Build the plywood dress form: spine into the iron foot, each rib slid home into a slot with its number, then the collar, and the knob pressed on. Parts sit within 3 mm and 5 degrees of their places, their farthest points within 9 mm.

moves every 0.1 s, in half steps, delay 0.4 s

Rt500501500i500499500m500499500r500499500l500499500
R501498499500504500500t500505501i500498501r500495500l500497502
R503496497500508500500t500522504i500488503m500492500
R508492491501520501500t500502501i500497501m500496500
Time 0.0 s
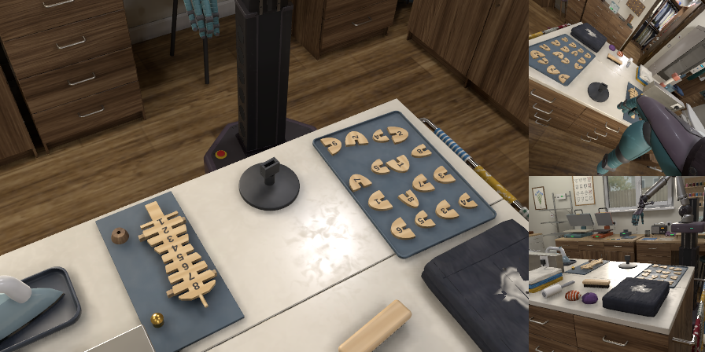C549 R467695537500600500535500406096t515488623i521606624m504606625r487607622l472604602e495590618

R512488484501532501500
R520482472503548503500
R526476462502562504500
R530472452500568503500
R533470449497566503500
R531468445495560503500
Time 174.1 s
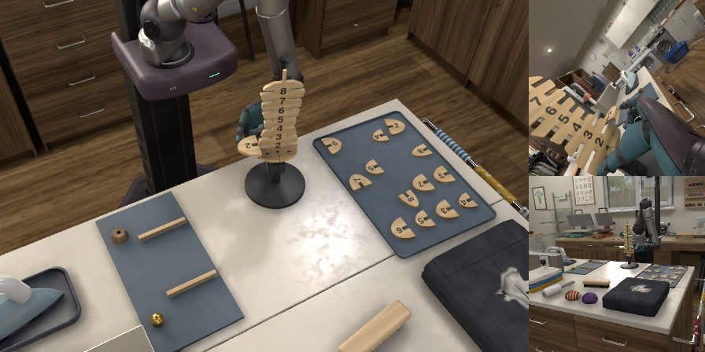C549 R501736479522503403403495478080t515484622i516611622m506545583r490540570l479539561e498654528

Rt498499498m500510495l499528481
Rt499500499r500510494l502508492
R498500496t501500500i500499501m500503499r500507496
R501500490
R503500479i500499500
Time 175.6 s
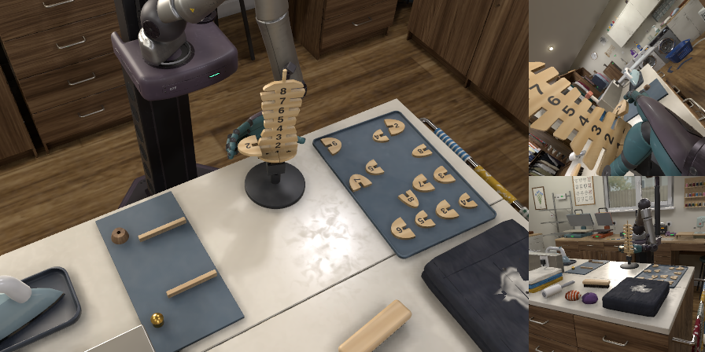C549 R503736470523503403403494477096t515464607i521629607m504631609r488631605l469625584e497655525

R499498501t500502502i500499501r500497502l501498502
Rt500502502i500499501m500499501
Rl500499501
Rt500502501i500498501m500499501r500499501l500499501
Rt500502501i500497502m500498501r500498502l500499501
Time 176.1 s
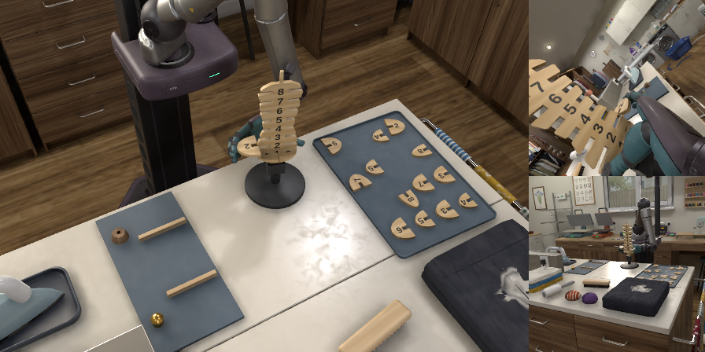C549 R504736468524503403403496476096t515469610i521627609m504627611r488624610l471619590e496655524

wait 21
Rt499501501
Ri501497502
Rm500500501
Rt500502501l500499501
Ri500497502m500499501
Rr500499500
Ri499497502
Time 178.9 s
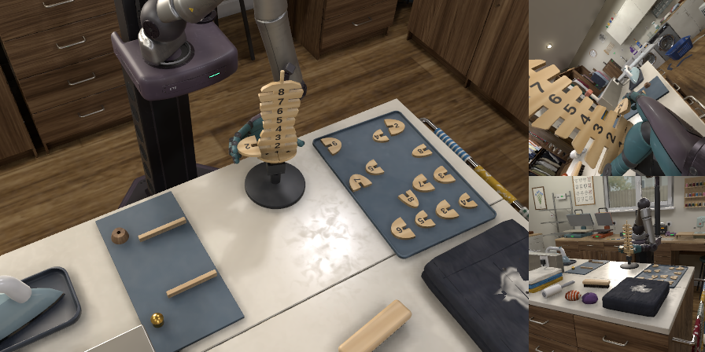C549 R504736468525503403403496475096t514470612i521626610m504624612r488621613l471618591e496654524

Rt501502501
hold
hold
hold
hold
hold
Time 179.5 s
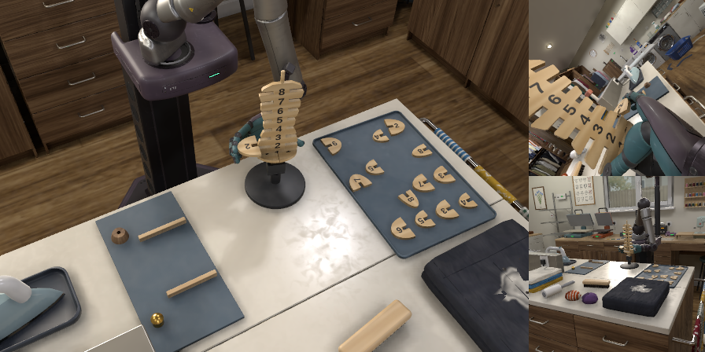C549 R504736469525503403403496475096t514470612i521625611m504623614r488620613l471617592e496654524

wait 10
Rt500502502
hold
hold
Rt501503502r500500501l500499501
R499498501t500504502i500496502m500499501r500499501
R502498504500502500500i500496503m500498501
Rr500499501l500499501
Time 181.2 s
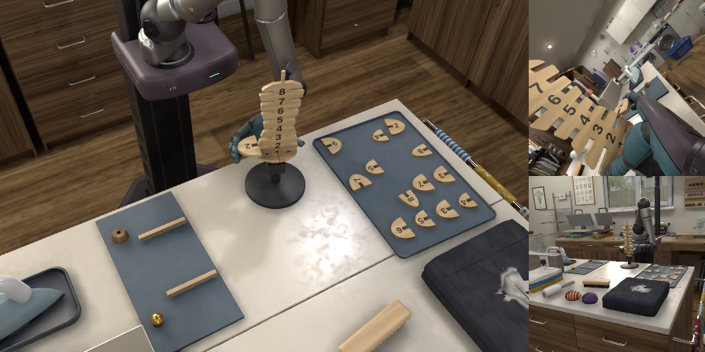C549 R504736469525503403403496475096t514470613i521625611m504623614r488620613l471617592e496655524

R502498504i500495504m500499501
Ri500494504
Rt500501501i500493504
hold
hold
hold
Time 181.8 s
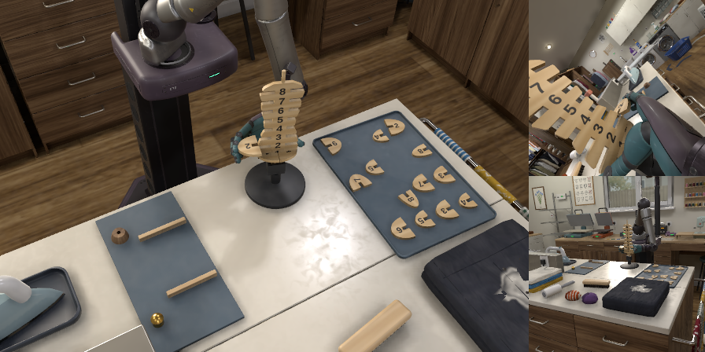C549 R504736469524504403403496476096t514473614i521626611m504622615r488619614l471615594e496655525

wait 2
Rt501502501
Rt501503501i500493504m500499500
Rt501504502i500492504
Ri500491505
Rt501504502i500490505m500499500
Rt501505503
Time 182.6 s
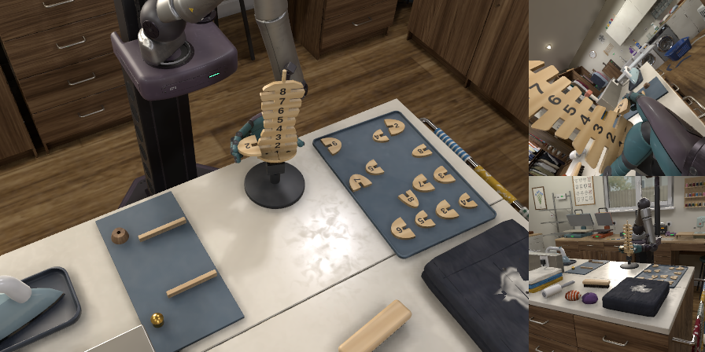C549 R504736469524504403403496476096t514473614i521626611m504621615r488619615l471615594e496655525

Rt501508504i500488507m500497502r500498501l500499501
Rt501509504i500488507
Rt501510504i500487506
Rt501511505i500487506m500498501r499499501l500498501
Rt501512505m500498501
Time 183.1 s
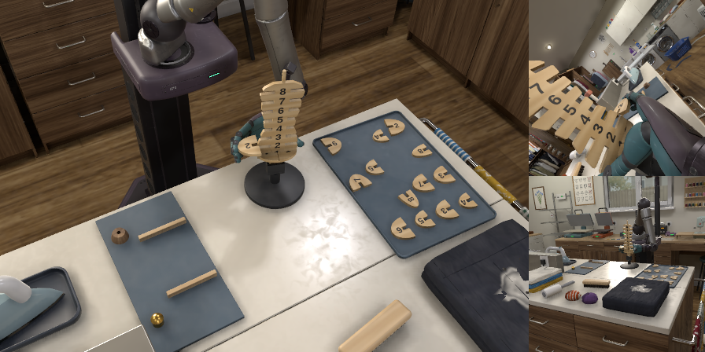C549 R504736469524504403403496476096t514474615i521625611m504620615r488619615l471615594e496655525

Rt501512505i500489505m500497501r500499501l500499501
Rt501514505i500488505m500497501r500499501
Rt501515505i500487506r500498501l500499501
Rt501516505i500487506m500498501
R496498502t501514505l500499501
